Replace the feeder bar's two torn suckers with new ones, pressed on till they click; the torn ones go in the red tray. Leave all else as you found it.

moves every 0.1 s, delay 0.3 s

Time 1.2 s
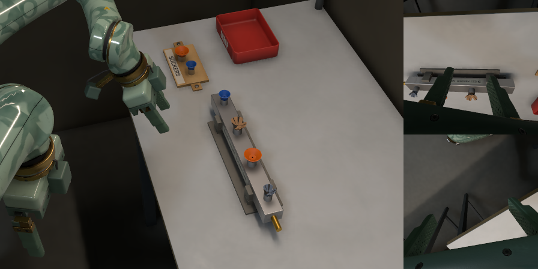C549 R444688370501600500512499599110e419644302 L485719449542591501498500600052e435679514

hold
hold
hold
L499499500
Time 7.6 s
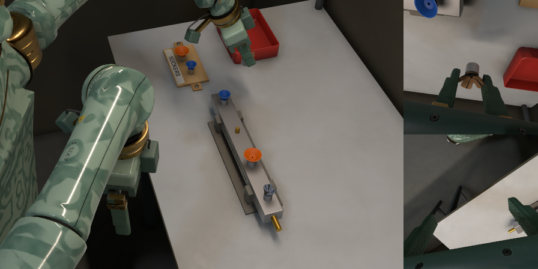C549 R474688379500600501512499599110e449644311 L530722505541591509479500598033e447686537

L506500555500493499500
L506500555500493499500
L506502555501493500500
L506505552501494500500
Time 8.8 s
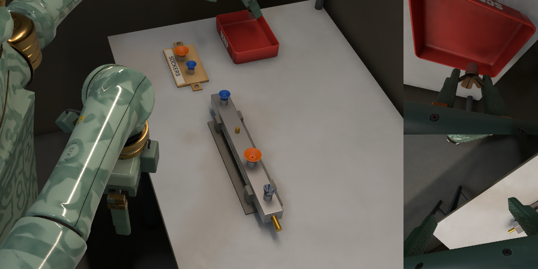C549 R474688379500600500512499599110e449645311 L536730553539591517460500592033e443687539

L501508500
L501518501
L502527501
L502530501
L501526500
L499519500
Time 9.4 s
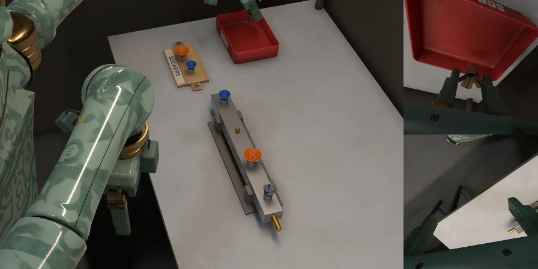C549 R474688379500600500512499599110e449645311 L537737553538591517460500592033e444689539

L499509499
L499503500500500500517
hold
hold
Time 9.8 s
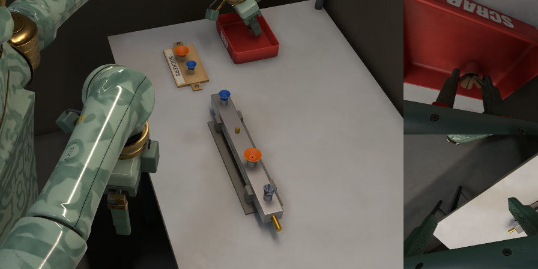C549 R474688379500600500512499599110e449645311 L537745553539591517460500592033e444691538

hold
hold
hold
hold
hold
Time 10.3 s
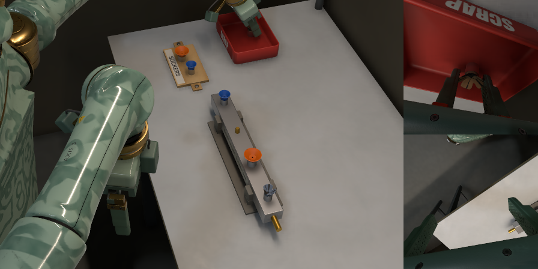C549 R474688379501600501512499599110e449645311 L537745553539590517460500592036e444691538

L500497499
L500489500
L499480499
L492471496
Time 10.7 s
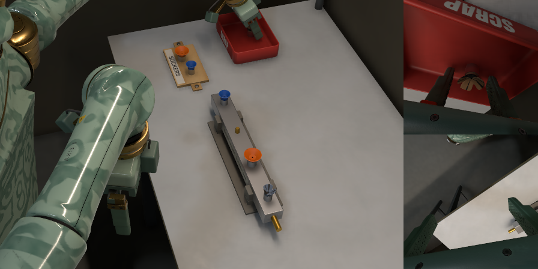C549 R474688379500600500512499599110e449645311 L537745553538591517460500592050e444691538

L483468491
L469478484
L459491478500501500500
L452498474
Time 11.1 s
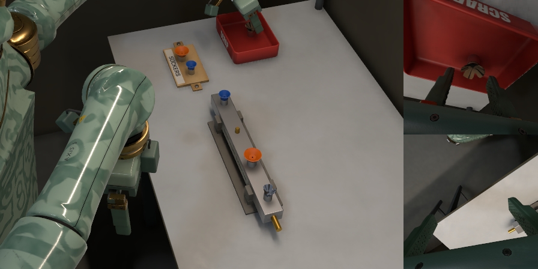C549 R474688379500600500512499599110e449645311 L535737552539591517460500592050e441689540

L450499473499501500500
L451500473499501500500
L451500472
L451500472499502501500
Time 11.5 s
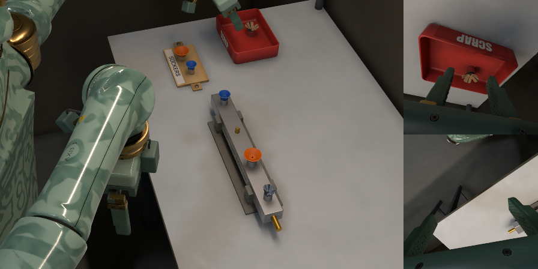C549 R474688379500600500512499599110e449645311 L518732543539590517461499592050e424687545

L453500474
L461501479e468499499
L473501485e478502499
L486501492
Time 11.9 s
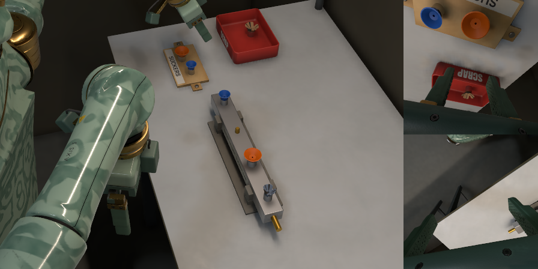C549 R474688379500600500512499599110e449645311 L498732532540590516463500593050e407685546

hold
hold
hold
L502507500
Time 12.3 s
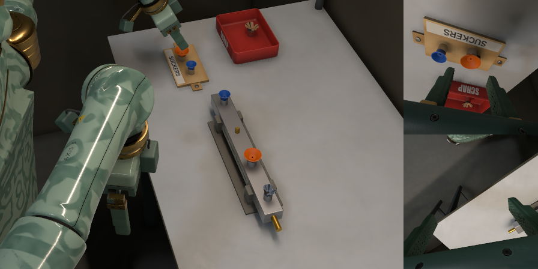C549 R474688379500600500512499599110e449644311 L489733527540590516463500593050e401686546

L504515499
L505520499
L504520500
L503518501
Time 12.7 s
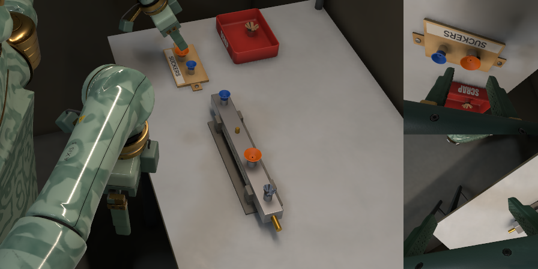C549 R474688379501600500512499599110e449644311 L490736527539591515463500593050e402686546

L503515501
L502508501
L500503500
L499500500
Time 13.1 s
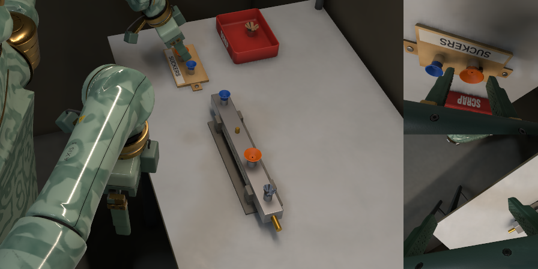C549 R474688379501600500512499599110e449644311 L492744527539591515463500593050e404686546

L499499500500501500460
L500499500500501500460
L500499500500500500460
L499499500500499500490
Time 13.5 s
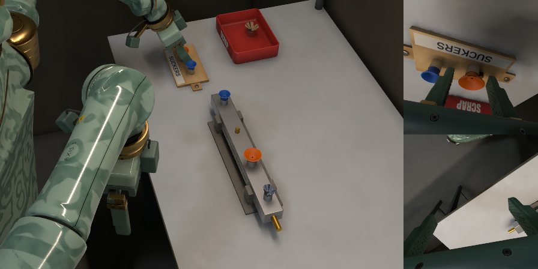C549 R474688379501600500512499599110e449644311 L492744527539591515464500593042e404686546

L499498500500500500490
L500493500500500500490
L500486500
L500473500
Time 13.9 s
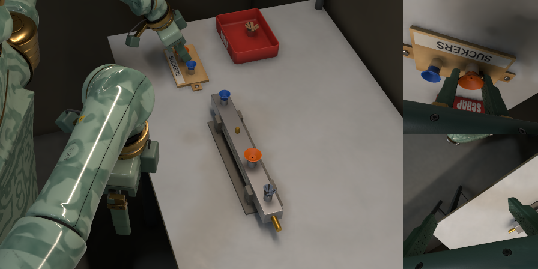C549 R474688379500600500512499599110e449644311 L492744527539591515463500593034e404686546

L500462498e501501500
L504454490e510501501
L509455480e524501501
L516469466500504500500
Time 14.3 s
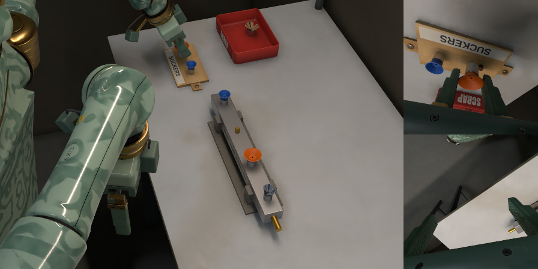C549 R474688379500600500512499599110e449644311 L492734527539591515463500593034e404686546

L522487454500508500500
L525497447500510500500
L524499446500509499500
L524500445499508499500
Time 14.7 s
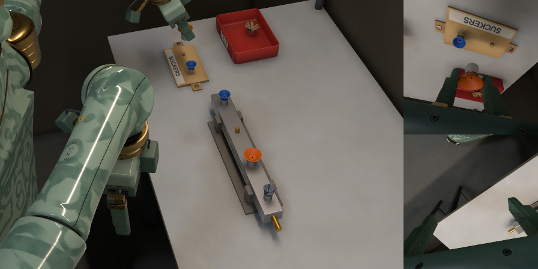C549 R474688379501600500512500599110e449644311 L498721514540591513469500595034e417686546

L524500445499508500500
L524500446500508500500
L523500447500508499500
L523499446500508499500
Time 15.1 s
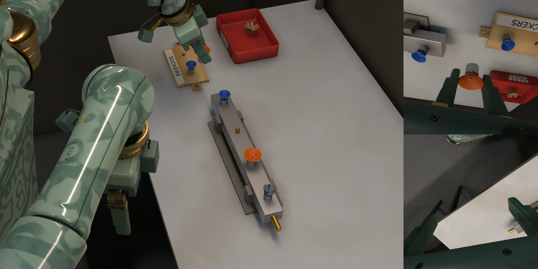C549 R474688379501600500512500599110e449644311 L508721492541591508480500598034e440687540

L523499447499508500500e544497468
L521500452499507500500
L518503460499506499500
L511510474500504499500
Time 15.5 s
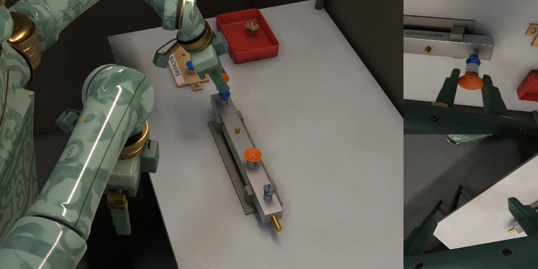C549 R474688379501600500512500599110e449644311 L518721470542591504491500600034e460687528

L505515487
L501511496
hold
L499500500
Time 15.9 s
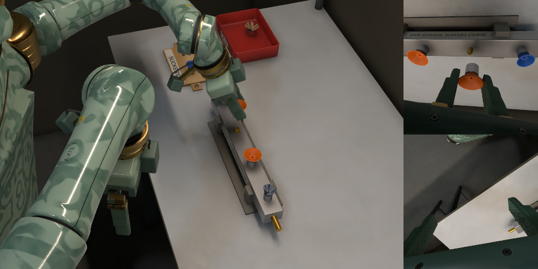C549 R474688379500600500512499599110e449644311 L523724458542591502497499600034e468689520

hold
L500501501
L499505501
L499510501
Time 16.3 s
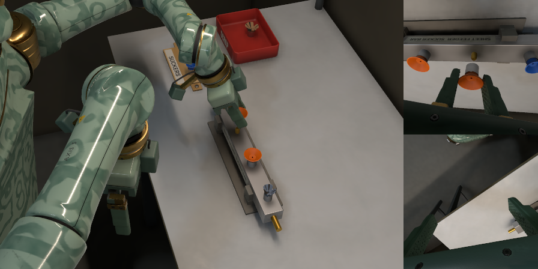C549 R474688379500600500512499599110e449644311 L523726457542591501497500600034e468689520

L498512500
L499511500
L499510500
L500510500
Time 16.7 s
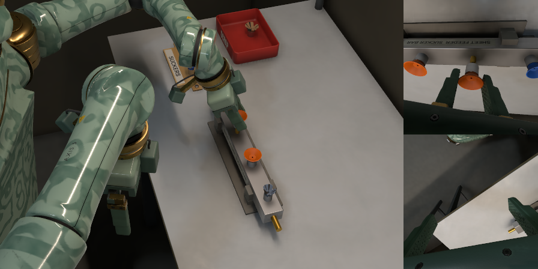C549 R474688379500600501512499599110e449644311 L523730457542591502497500600034e468691520

L500510500
L499510500
L499513500
L499516500
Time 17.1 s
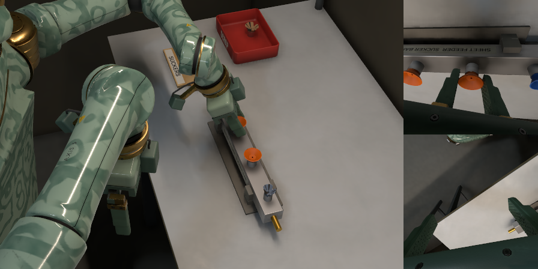C549 R474688379501600501512499599110e449644311 L523733457543590502497500600034e468693520

L499516500
hold
hold
L499509500
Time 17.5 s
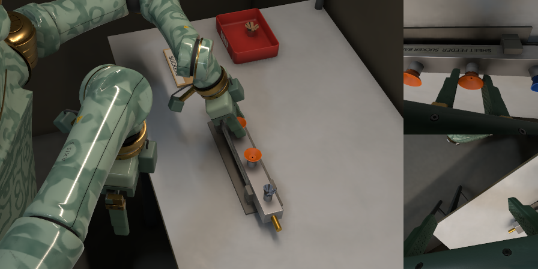C549 R473688379501600501512499599110e449644311 L523734457545589502497500600034e467694520

L499503500
L499500500
L499498500
L499497500
hold
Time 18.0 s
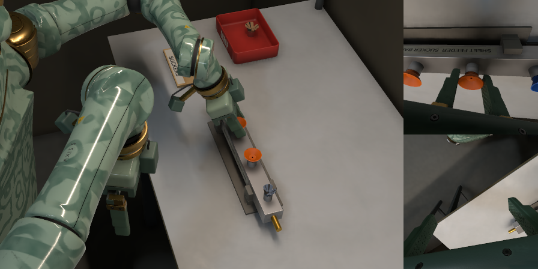C549 R474688379500600501512499599110e449645311 L523734457543590502497500600034e468693520

hold
L499497500499500500520
hold
hold
hold
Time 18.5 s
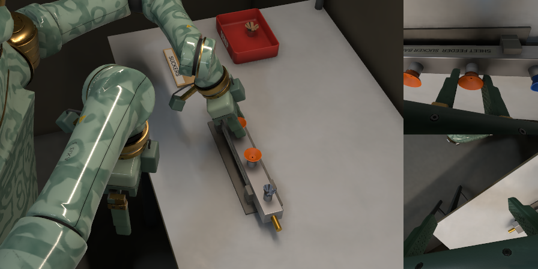C549 R474688379500600500512499599110e449644311 L523734457542591502497500600034e468693520

L500496500
L500486500
L501476495501500500488
L503471485
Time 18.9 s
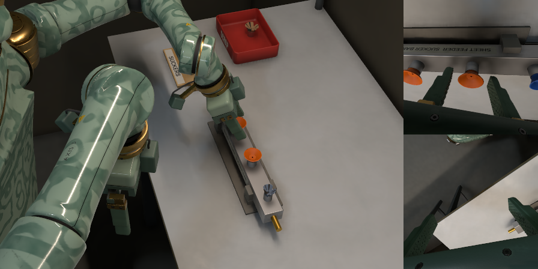C549 R474688379500600500512499599110e449644311 L523733457542591501497500600054e467693520

L507476471500500500500
L510487457
L512496449
L513499446
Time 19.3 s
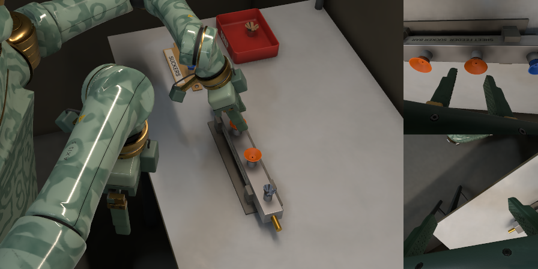C549 R474688379501600500512500599110e449644311 L524723453542591501497500600042e472687515

L513499447
L512500448
L511500454
L508499464
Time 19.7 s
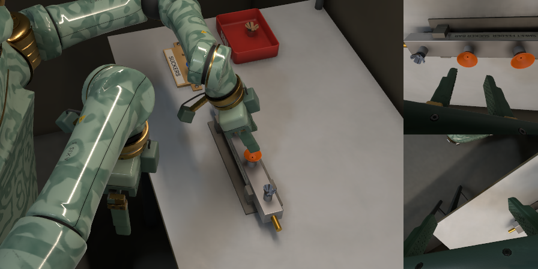C549 R474688379500600500512500599110e449644311 L529721433542591502497500600042e483684496

L505499479
L502499491
hold
hold
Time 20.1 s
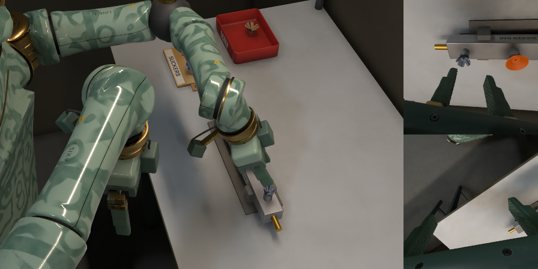C549 R474688379500600500512499599110e449644311 L533721415542591502497500600042e486683481

L499500501
L500504501
L503512501
L504518500
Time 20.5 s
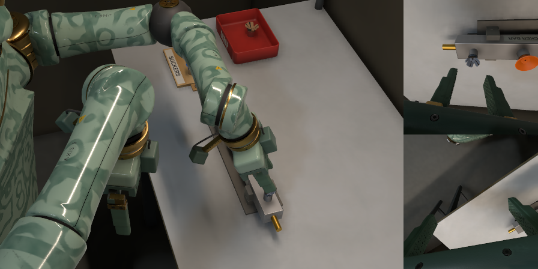C549 R474688379500600501512499599110e449644311 L533721414542591501497500600042e487683480

L504522500e500518499
L504520500
L504518500
L502513500
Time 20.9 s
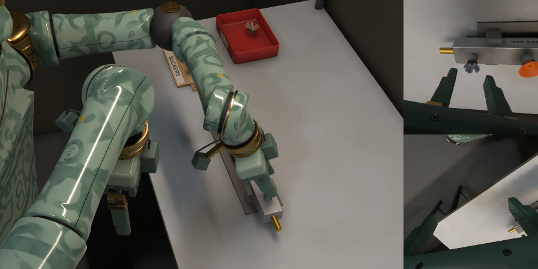C549 R474688379500600501512499599110e449644311 L535729414542591501497500600042e487688480

hold
hold
hold
L500499500500500500460
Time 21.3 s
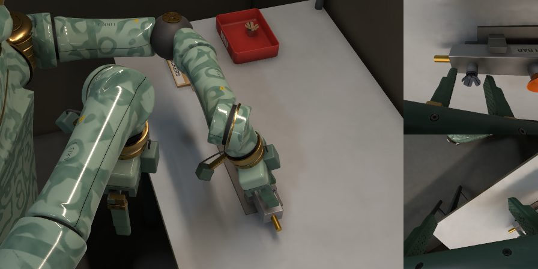C549 R474688379500600501512499599110e449644311 L536734414542591501497500600042e487692480

L500499500500500500460
L500499500500500500463
hold
L499497500
L499492500
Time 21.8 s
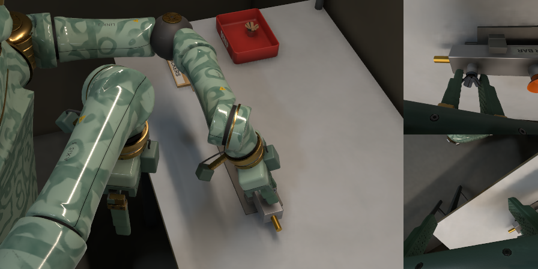C549 R474688379500600501512499599110e449644311 L536733414542591501497500600023e487692480

L499484500
L499475500
L498475507
L499475518500499500500
L499480533500497500500
